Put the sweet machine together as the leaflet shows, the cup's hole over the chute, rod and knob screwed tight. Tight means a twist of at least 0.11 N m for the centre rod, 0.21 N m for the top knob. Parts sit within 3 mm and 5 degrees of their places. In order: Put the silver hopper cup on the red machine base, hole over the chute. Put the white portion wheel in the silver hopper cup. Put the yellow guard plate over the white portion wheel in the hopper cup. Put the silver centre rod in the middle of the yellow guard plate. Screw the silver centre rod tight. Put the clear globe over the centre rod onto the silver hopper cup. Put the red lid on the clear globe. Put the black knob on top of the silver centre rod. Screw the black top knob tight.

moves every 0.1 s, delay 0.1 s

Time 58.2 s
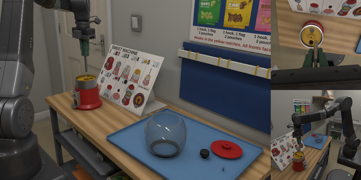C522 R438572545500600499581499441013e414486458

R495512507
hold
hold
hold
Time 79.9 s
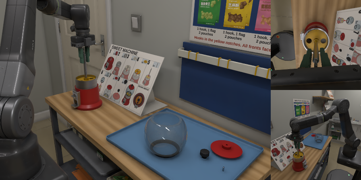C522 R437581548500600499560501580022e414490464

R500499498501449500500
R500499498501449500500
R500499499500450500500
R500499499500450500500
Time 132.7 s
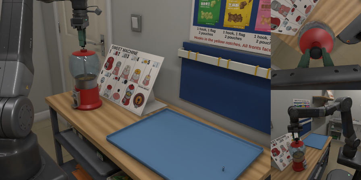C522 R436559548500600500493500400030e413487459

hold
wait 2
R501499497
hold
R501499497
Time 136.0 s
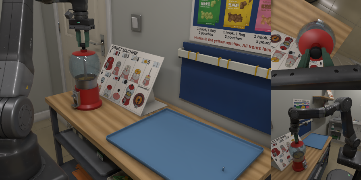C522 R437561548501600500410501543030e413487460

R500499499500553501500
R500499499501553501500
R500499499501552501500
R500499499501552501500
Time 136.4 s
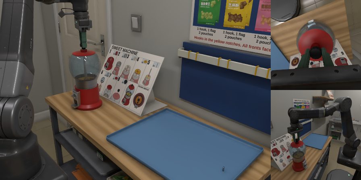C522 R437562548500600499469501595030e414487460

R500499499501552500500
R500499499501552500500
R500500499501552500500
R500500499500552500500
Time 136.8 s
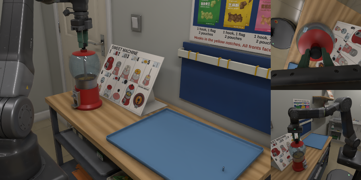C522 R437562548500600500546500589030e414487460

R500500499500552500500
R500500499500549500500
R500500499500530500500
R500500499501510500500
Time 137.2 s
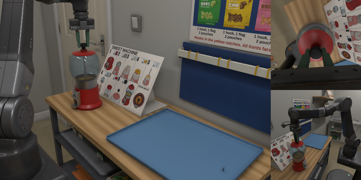C522 R437562548500600500595500530030e414487460

hold
hold
R500500499500500500514
R500500499500500500510
hold
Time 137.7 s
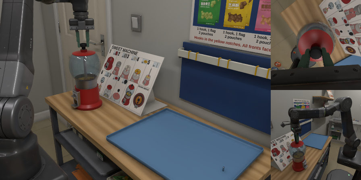C522 R436562548500600500598500522030e414487460

R500500499500500500500
R501499498500496500500
R501498498500477500500
R500498498500458500500
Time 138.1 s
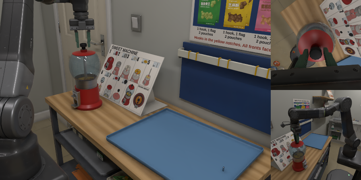C522 R437562548500600500596500529040e414487460

R500499499500449500500
R500499499501447500500
R500499498501447500500
R500499498500447500500
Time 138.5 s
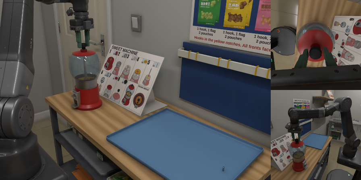C522 R437562548500600500548500588040e414487460

R500499499500447499500
R500499499500447499500
R500499498500447500500
R500499498500447500500
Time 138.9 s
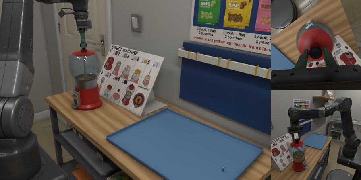C522 R437562548501600500469500595040e414487460

R500499498500447500500
R499499498500447500500
R500499499500447500500
R500499499500447500500
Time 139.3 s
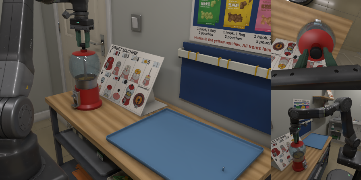C522 R437562548500600500409500542040e414487460

R500499498500447500500
R500499498501447500500
R500498499501448500500
R500498499500448499500
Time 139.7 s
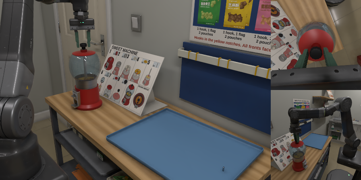C522 R437561548500600500411500454040e414487460

R500499498500447499500
R500499498500447500500
R500499498500447500500
R500499499501447500500
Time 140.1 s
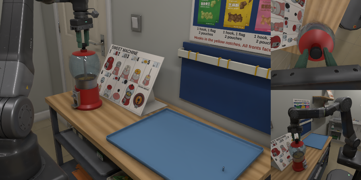C522 R437561548500600499463500407040e414487460

R500499499501447500500
R500499498500447500500
R500499498500447500500
R500499499501451500500
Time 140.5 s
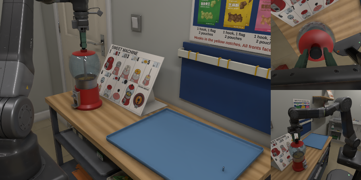C522 R437561548500600499542500409040e414487460

R500499499501470500500
R500499498500490499500
hold
R500499499500500500500
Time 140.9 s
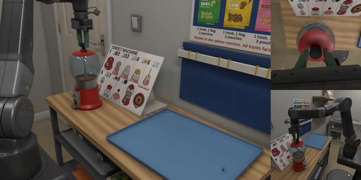C522 R437561548501600500573499431040e414487460

R500499499
R500499498500500500460
hold
hold
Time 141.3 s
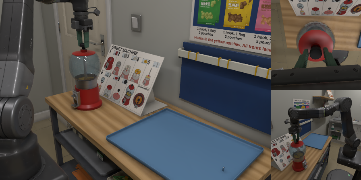C522 R437561548500600500573499431040e414487460

hold
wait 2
R500499499500504500500
R500499499500523500500
R500499498501543500500
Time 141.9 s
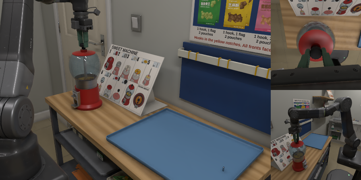C522 R437561548500600499571499429030e414487460

R500499498501551500500
R500499499500553501500
R500499499500553501500
R500499499500553500500
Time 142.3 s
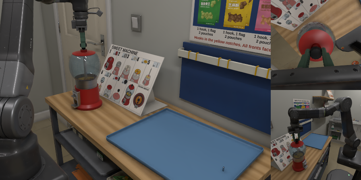C522 R437561548500600499506499400030e414487460

R500499499500553500500
R500499499500553500500
R500499499500553500500
R500499499500553500500
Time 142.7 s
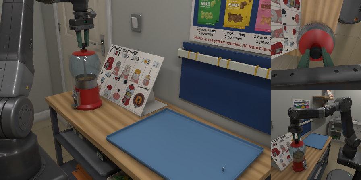C522 R437561548500600499431500427030e414487460

R500499499500553500500
R500499499500553500500
R500499499500553500500
R500499499501553500500
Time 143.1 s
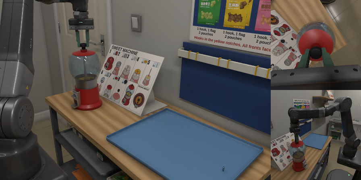C522 R436561548500600499400500500030e414487460

R501499499501553500500
R501499499500553500500
R501500499500553501500
R501500499501553500500
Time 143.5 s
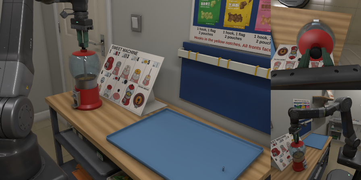C522 R436562548500600499432501573030e414487460

R501500499500553500500
R501500499500553500500
R501500499500553500500
R501500499500553500500
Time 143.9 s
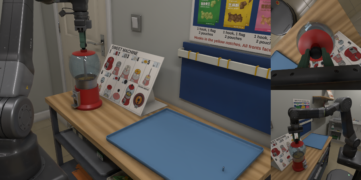C522 R436562548500600499506501600030e414487460

R501500499500553500500
R501500499500553500500
R501500498500553500500
R500500498500550500500
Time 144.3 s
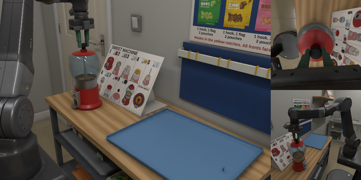C522 R436562548500600500577500564030e414487460

R500500498500531500500
hold
hold
R501500498500500500500
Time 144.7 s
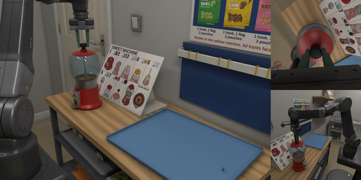C522 R436562548500600500598500522030e414487460

R501500498500500500514
R500500498500500500510
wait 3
R500499499
R500498499500496500500
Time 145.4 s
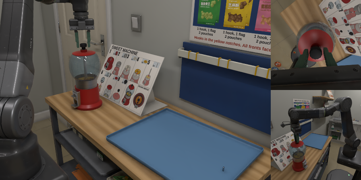C522 R437562548500600500598500521040e414487460

R500499499500477500500
R500499498500457500500
R500499498500449500500
R500499499501448500500
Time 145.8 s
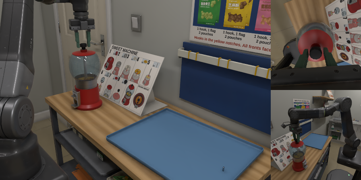C522 R437562548500600499579500561040e414487460

R500499499501447500500
R500499498500447500500
R500499498500447500500
R500499499500447500500
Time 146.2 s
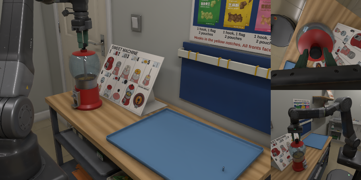C522 R437562548500600500520500598040e414487460

R500499499500447500500
R500499498500447500500
R500499498501447500500
R500499498501447500500
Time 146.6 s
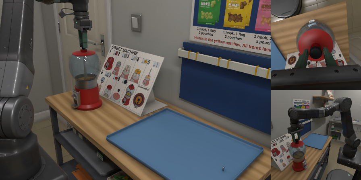C522 R437562548500600499442500581040e414487460

R500499498500447499500
R500499499500447499500
R500499499500447500500
R500499498500447500500
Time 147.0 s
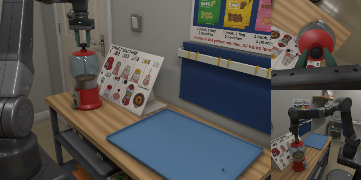C522 R437562548500600500401500513040e414487460

R500499498500447500500
R500499499501447500500
R500499499501447500500
R500499498500447499500
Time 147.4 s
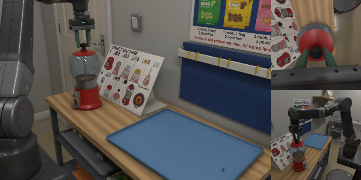C522 R437562548500600500422500437040e414487460

R500499498500447499500
R500499499500447500500
R500499499500448500500
R500499498501448500500
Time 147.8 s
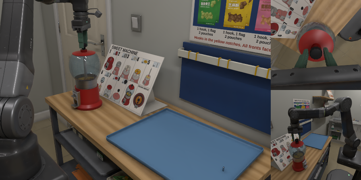C522 R437562548500600499493499400040e414487460

R500499498501447500500
R500499498500450500500
R500499499500469500500
hold
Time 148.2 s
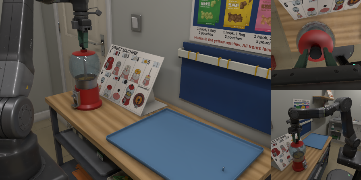C522 R437562548500600499570500429040e414487460

hold
hold
R500499498500500500460
hold
hold
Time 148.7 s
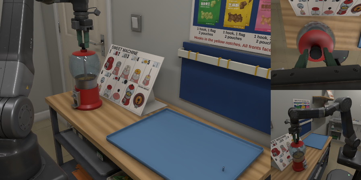C522 R437562548500600500573500431040e414487460

hold
hold
hold
R500499498500512500500
R500499498500534500500
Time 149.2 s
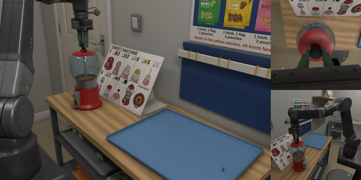C522 R437562548500600500573500431030e414487460

R500499498500549500500
R500499499500553500500
R500499499500553500500
R500499499500553500500
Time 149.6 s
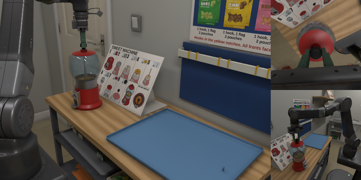C522 R437562548500600500516500401030e414487460

R500499499500553500500
R500500499500553500500
R500500499500553500500
R500500499500553500500
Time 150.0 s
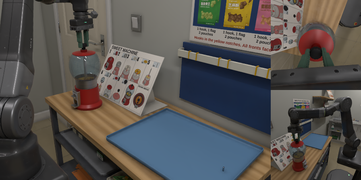C522 R437562548500600500439500421030e414487460

R500500499500553500500
R500500499500553501500
R500500499500553501500
R500500499500553500500
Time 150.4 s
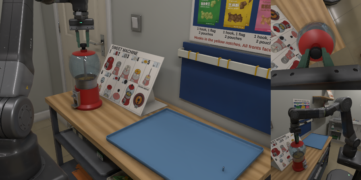C522 R437562548500600500400500490030e414487460

R500500499500553501500
R501500499501553501500
R501500499501553500500
R501500499500553500500
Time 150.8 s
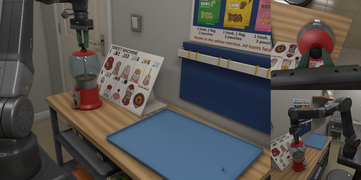C522 R436562548501600500432501573030e413487460

R501500499500553501500
R501500499501553500500
R501500499501553500500
R501500499500553500500
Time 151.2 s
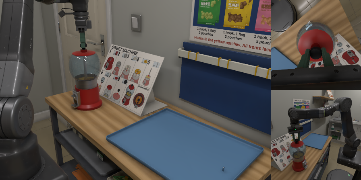C522 R436562548500600499496501600030e414487460

R501500499500553500500
R501500499500553500500
R501500498500553500500
R501500498500553500500
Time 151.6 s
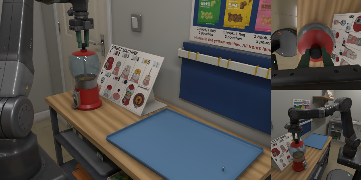C522 R436562548500600500570500571030e414487460

R501500498500541500500
R500500498500519500500
R500500498500505500500
hold
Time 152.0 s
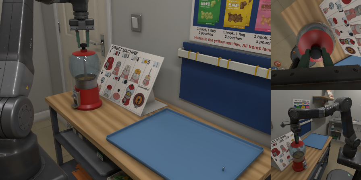C522 R436562548500600500598500522030e414487460

hold
R501500498500499500514
R501500498500499500510
hold
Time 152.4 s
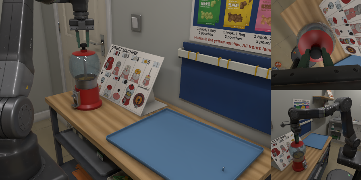C522 R436562548500600500598500521031e414487460

hold
R499499499500488500500
R499499499500466500500
R500499499500451500500
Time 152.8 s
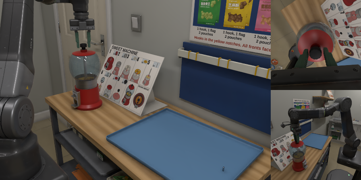C522 R437562548500600500593500535040e414487460

R500499498501447500500
R500499498501447500500
R500498498500447500500
R500499499500447499500
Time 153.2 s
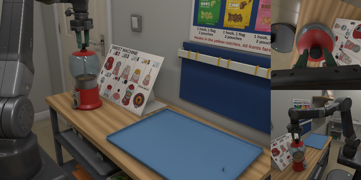C522 R437562548500600500539500592040e414487460

R500499499500447500500
R500499498500447500500
R500499498500447500500
R500499498500447500500
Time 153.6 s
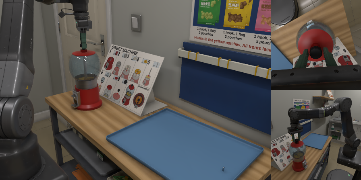C522 R437562548500600500459500591040e414487460

R500499499501447500500
R500499499501447500500
R500499498500447500500
R500499498500447499500
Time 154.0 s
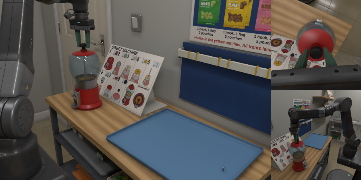C522 R437562548500600500406500533040e414487460

R500499499500448499500
R499499499500447500500
R500499498500447500500
R500499498501447500500
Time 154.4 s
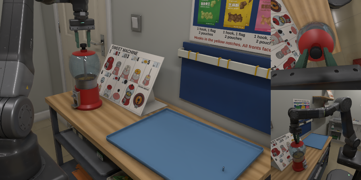C522 R437562548500600500416500445040e414487460

R500499498501447500500
R500499499500447499500
R500499499500447499500
R500499499500447500500
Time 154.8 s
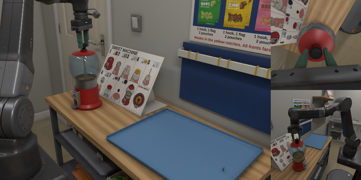C522 R437562548500600500473500404040e414487460

R500499498500447500500
R500499498500447500500
R500499498501447500500
R500499499501459500500
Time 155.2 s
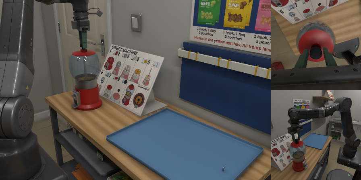C522 R437562548500600499552499414040e414487460

R500499498500481500500
hold
hold
R500499499500500500460
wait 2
